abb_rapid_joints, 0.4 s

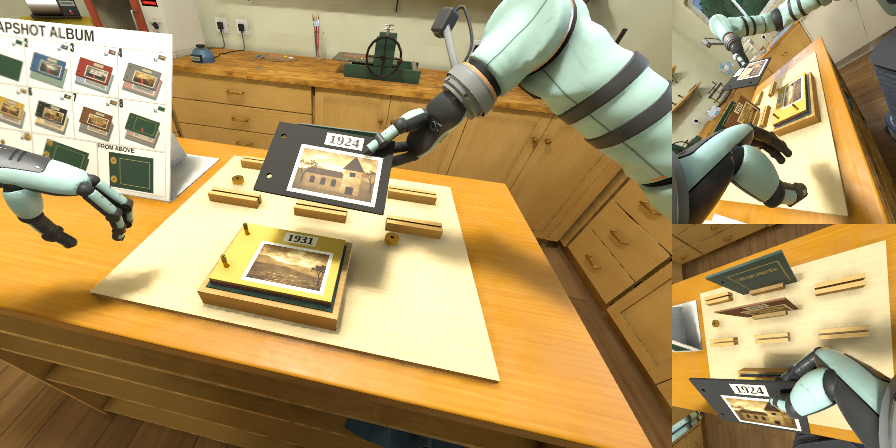R joints 99 71 -47 90 -88 101 -90, 560 -123 181, -17 95 -25, 28 -20 -94, 0, tips 12 33 104, 21 41 105, 7 44 105. L joints 85 81 -38 101 146 -95 -1, 526 223 101, 0 0 -100, -26 97 0, 36, tips 13 -15 104, 20 -63 105, 6 -64 105. Torso joints 111. Base. Head -10 23. Camera 254 -16 336, 73 -16 -66, -17 -98 6
T_ROB_R: MoveAbsJ [99.2,70.6,-46.8,90.3,-87.6,100.9,-90.0], vmax, fine, tool0;
T_ROB_R: g_MoveTo 0.0;
T_ROB_R: Set_thumb [12.4,32.7,103.8];
T_ROB_R: Set_index [20.7,41.3,105.3];
T_ROB_R: Set_middle [7.0,43.6,104.6];
T_ROB_L: MoveAbsJ [85.0,80.7,-38.1,101.4,146.5,-95.0,-1.0], vmax, fine, tool0;
T_ROB_L: g_MoveTo 35.6;
T_ROB_L: Set_thumb [12.9,-15.4,104.4];
T_ROB_L: Set_index [19.7,-63.4,105.5];
T_ROB_L: Set_middle [5.6,-63.8,105.2];
Set_torso [110.9];
Set_base [0.0,0.0,0.0];
Set_head [-10.1,23.1];

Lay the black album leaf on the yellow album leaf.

T_ROB_R: MoveAbsJ [94.5,64.7,-47.6,94.6,-83.2,99.8,-76.9], vmax, fine, tool0;
T_ROB_R: Set_thumb [16.7,60.7,88.6];
T_ROB_R: Set_index [14.6,25.5,97.5];
T_ROB_R: Set_middle [4.2,30.0,96.8];
T_ROB_L: g_MoveTo 35.5;
T_ROB_L: Set_thumb [13.1,-15.1,104.4];
T_ROB_L: Set_index [19.6,-63.5,105.4];
T_ROB_L: Set_middle [5.5,-63.0,105.3];
Set_head [-10.0,23.1];
